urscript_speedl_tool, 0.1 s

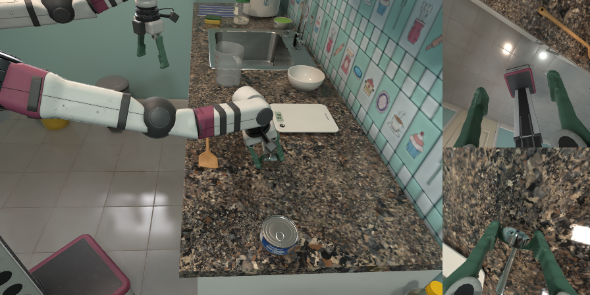R 167 596 639, 39 92 1, -92 39 -5, 54. L -196 418 890, 0 100 0, 74 0 -67, 100. Camera 629, 3 66 75, 100 -5 0

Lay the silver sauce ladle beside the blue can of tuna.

speedl(in_tool([0.000, -0.002, -0.005, 0.00, 0.00, 0.00]), a=5) # right
rq_move(142) # right
speedl(in_tool([0.000, 0.000, 0.000, 0.00, 0.00, 0.00]), a=5) # left
rq_move(0) # left
